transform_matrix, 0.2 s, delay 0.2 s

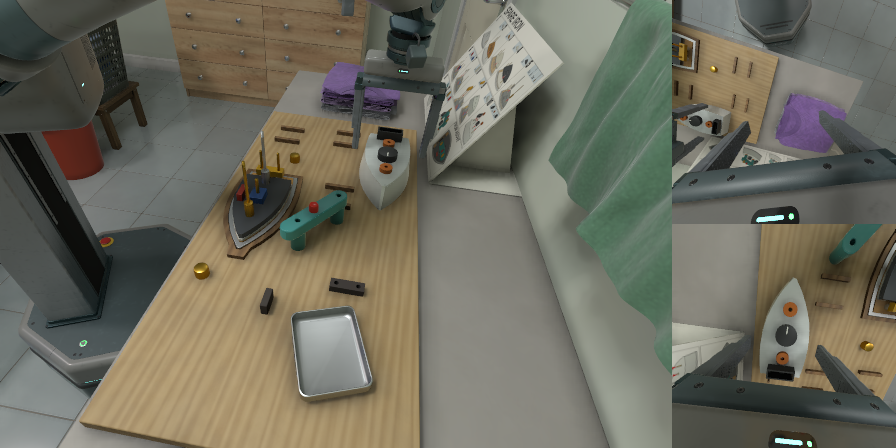R 690 -313 80, 0 0 -100, -90 43 0, 120. L 660 -14 263, 0 0 -100, 0 100 0, 128. Base. Camera 394 -882 448, 24 69 -68, 96 -28 6
right matrix: -0.431 -0.903 0.000 0.690 -0.903 0.431 -0.003 -0.313 0.002 -0.001 -1.000 0.080; gripper: 0.120
left matrix: -1.000 0.000 -0.002 0.660 0.000 1.000 0.002 -0.014 0.002 0.002 -1.000 0.263; gripper: 0.128
base: 0.000 0.000 0.000

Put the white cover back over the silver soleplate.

right matrix: -0.431 -0.902 0.001 0.690 -0.902 0.431 -0.003 -0.312 0.002 -0.002 -1.000 0.052
left matrix: -1.000 -0.001 -0.001 0.660 -0.001 1.000 0.001 -0.014 0.001 0.001 -1.000 0.263
